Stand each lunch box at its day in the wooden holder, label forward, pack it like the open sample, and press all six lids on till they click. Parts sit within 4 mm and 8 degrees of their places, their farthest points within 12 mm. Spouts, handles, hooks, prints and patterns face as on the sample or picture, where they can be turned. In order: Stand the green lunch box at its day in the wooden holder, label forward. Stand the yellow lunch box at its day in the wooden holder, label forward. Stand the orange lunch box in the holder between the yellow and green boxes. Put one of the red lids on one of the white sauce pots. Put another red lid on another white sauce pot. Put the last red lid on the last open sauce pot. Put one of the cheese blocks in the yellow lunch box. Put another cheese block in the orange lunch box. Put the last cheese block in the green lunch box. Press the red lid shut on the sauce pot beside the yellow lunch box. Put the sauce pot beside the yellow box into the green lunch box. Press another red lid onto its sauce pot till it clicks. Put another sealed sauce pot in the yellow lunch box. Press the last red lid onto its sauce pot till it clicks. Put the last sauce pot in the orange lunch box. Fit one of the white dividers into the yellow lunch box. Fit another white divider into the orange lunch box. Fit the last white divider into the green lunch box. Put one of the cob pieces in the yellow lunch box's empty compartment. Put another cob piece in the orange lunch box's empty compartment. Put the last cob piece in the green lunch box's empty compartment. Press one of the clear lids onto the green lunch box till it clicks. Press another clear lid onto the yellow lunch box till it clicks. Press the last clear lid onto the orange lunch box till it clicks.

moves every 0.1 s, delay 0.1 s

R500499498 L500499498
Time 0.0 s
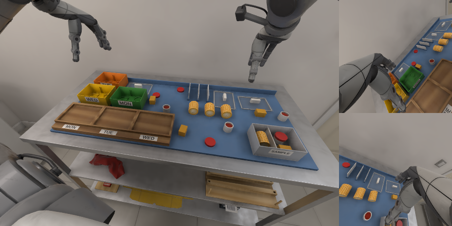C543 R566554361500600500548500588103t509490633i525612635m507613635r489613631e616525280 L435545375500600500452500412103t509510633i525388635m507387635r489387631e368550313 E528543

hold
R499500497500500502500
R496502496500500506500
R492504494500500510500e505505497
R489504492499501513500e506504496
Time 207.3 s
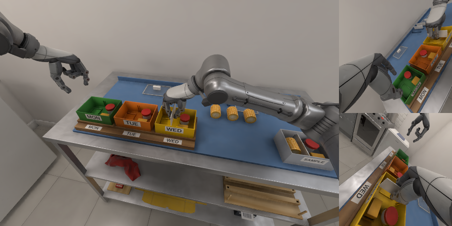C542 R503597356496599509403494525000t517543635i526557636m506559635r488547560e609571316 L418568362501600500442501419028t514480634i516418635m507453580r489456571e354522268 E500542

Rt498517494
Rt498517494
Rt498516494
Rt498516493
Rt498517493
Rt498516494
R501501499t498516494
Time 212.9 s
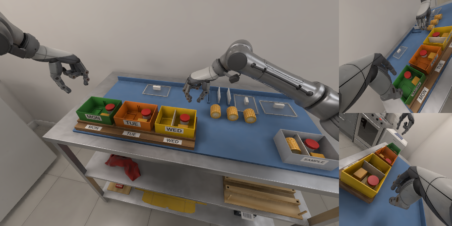C542 R528593378495600506403494523020t515532635i526568635m507569635r489543571e617565312 L418568362501600500442501419028t514480634i516418635m507453580r489456571e353522268 E500542

R540502534499500500500
R540502534499499500500
R539502533499499499500
R539502533499500499500
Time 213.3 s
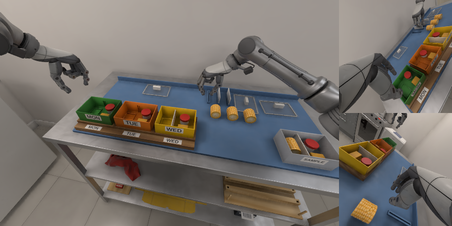C542 R546594393494600504403494522020t515532635i526568635m507569635r489543571e616563313 L418568362501600500442501419028t514480634i516418635m507453580r489456571e353522268 E500542

R537502531499500499500
R534502529499499499500
R527506524
R521510518500500499500
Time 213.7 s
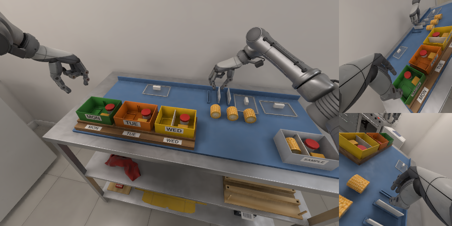C542 R561596406494600501402494521020t515532635i526568635m507569635r489543571e609560318 L418567362501600500442501419028t514480634i516418635m507453580r489456571e353522268 E500542

R512512509
R505512502
R502507500
hold
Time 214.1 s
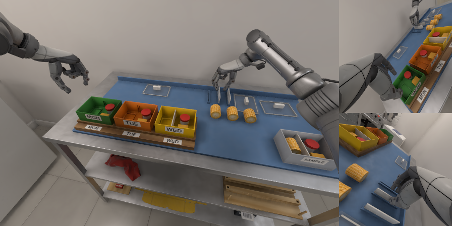C542 R566601410495600501402495521020t515532635i526568635m507569635r489543571e604560321 L418568362501600500442501419028t514480634i516418635m507453580r489456571e353522268 E500542

hold
hold
R500500498
hold
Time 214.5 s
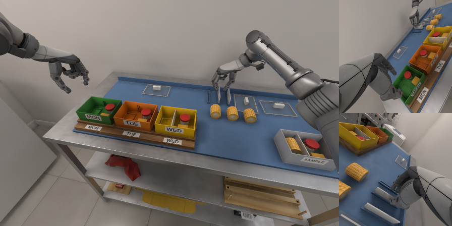C542 R566601410495600501402495521020t515532635i526568635m507569635r489543571e604561321 L418568362501600500442501419028t514480634i516418635m507453580r489456571e353522268 E500542

hold
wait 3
R499499498
hold
hold
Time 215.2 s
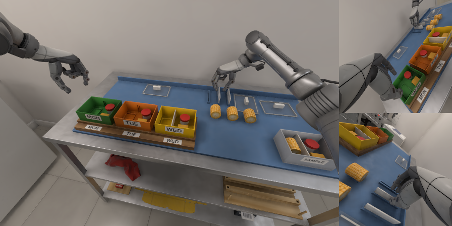C542 R565601410495600501402495521020t515532635i526568635m507569635r489543571e604561321 L418568362501600500442501419028t514480634i516418635m507453580r489456571e353522268 E500542

hold
R500504498
R500510498
R500512498
R500510499
